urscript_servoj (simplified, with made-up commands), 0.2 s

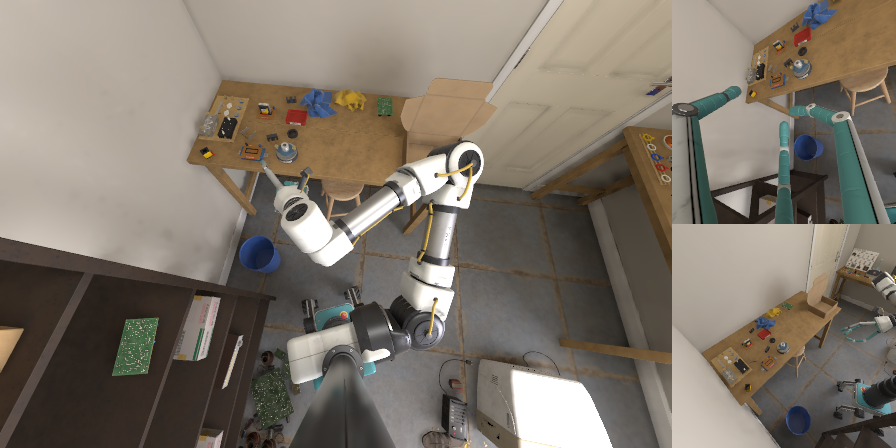R joints 125 28 -81 141 72 -93 -94, 513 54 375, 76 19 -62, -53 -38 -76, 60, tips 0 -78 199, 13 8 200, -13 8 200. Torso joints 264. Base. Head -14 69. Camera 130 -19 962, 35 -9 -93, -25 -97 0
servoj([2.1808, 0.4956, -1.4194, 2.4540, 1.2583, -1.6283, -1.6456])
rq_move(167)
set_thumb([0.000, -0.078, 0.199])
set_index([0.013, 0.008, 0.200])
set_middle([-0.013, 0.008, 0.200])
set_torso([0.264])
set_base([0.000, 0.000, 0.0000])
set_head([-0.2523, 1.2011])

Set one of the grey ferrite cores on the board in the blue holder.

servoj([2.0904, 0.6634, -1.3947, 2.4133, 1.3493, -1.6123, -1.5065])
set_thumb([0.000, -0.079, 0.199])
set_index([0.014, 0.008, 0.200])
set_middle([-0.014, 0.008, 0.200])
